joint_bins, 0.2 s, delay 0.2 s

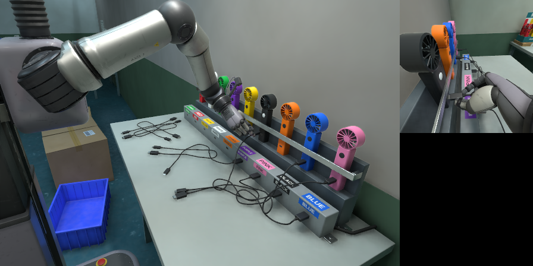R joints 118 5 27 86 90 74 26, 586 -178 932, 69 -24 -68, -45 -88 -14, 7, tips 15 26 105, 12 55 106, 5 37 62, -8 33 55. Torso joints 776. Base. Camera 80 -724 1269, 45 78 -43, 87 -49 1

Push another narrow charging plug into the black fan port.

126 126 127 126 128 130 129 0 128 128 128 128 126 128 128 128 128 128 128 128 128 128 128 128
